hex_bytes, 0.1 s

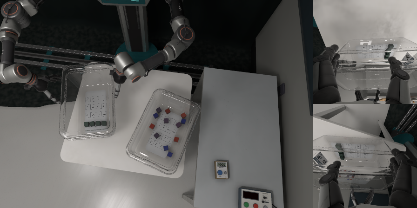R -550 1066 467, 37 93 4, -23 5 97, 125, tips 0 -71 145, 23 71 146, 0 71 147, -23 74 145. L -218 1064 502, -30 95 -3, -3 -4 -100, 123, tips 0 70 146, 23 -71 147, 0 -71 147, -23 -75 145. Base. Camera 2010, 0 94 34, 100 0 0

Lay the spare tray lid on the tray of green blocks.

80080080080080080000780080080080080080080080080080080080080080080080080080000E8008008008008008008008008008008008007FE804800
